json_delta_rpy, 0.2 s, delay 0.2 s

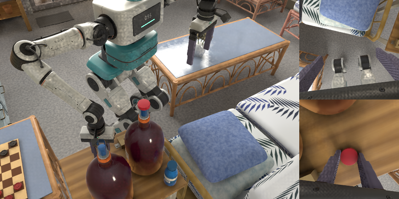R 302 -508 622, 5 -7 -100, -80 -60 0, 41. L 440 -21 950, 0 0 -100, 0 -100 0, 128. Base. Camera 801 -813 1539, -43 55 -72, 78 62 1

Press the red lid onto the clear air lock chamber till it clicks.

{"right": {"position": {"x": 3.2, "y": -1.4, "z": 28.6}, "grip": 0.24}}
